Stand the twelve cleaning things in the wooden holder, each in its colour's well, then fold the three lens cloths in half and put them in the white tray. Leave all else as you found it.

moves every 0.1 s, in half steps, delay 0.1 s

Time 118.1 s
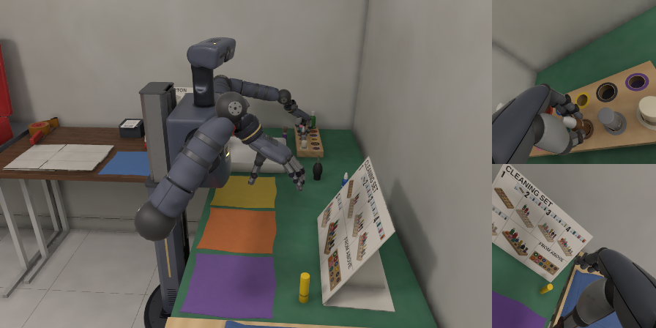C527 R522624468500600500600500493096t515488623i521606624m504606625r487607622l472604602e452634439 L573696724500600500403500475014t515467624i524439626m506437625r490457556l478458551e471631715

L500514500
L500512500
L500510500
hold
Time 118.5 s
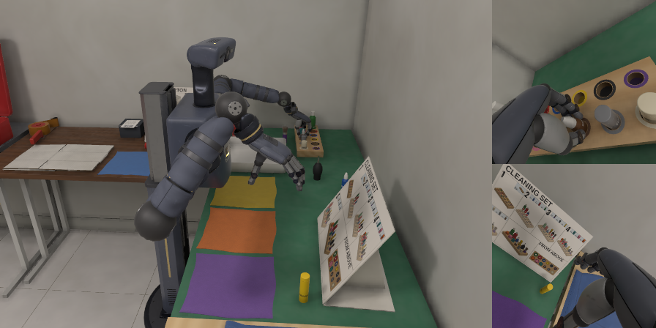C527 R522624468500600500600500493096t515488623i521606624m504606625r487607622l472604602e452634439 L573699724500600500403500475014t515467624i524439626m506437625r490457556l478458551e472631715

hold
hold
Lt501494499i500504499m500503499
Lt500499500i500501500m500501500
Lt500501500i500498500m500498500
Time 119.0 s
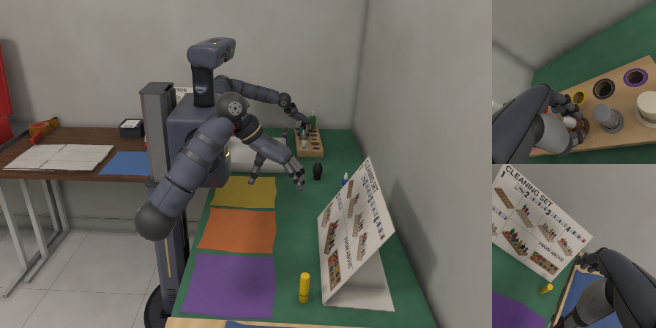C527 R522624468500600500600500493096t515488623i521606624m504606625r487607622l472604602e452634439 L573700724500600500403500475014t515467624i524439626m506437625r490457556l478458551e472631715

Lt500502500i499497500m500497500
Lt500503500i500496500m500496500
Lt500508500i500492500m500492500r500501502l500501501
Lt500513500i500487500m500488500r500504504l501503503
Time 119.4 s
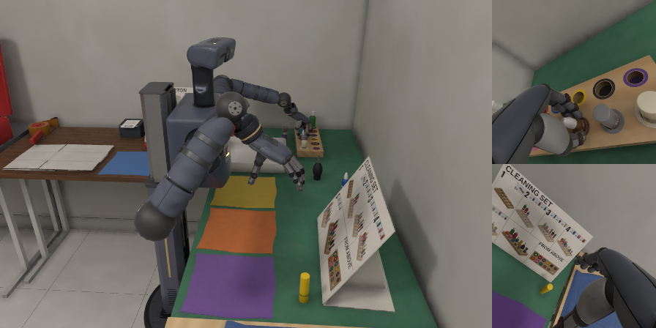C527 R522624468500600500600500493096t515488623i521606624m504606625r487607622l472604602e452634439 L573700724500600500403500475020t515470625i524436626m506434626r490457556l478458551e472631715

Lr500501505l500501504
Lr500501503l500501503
Lr500499504l501501506
hold
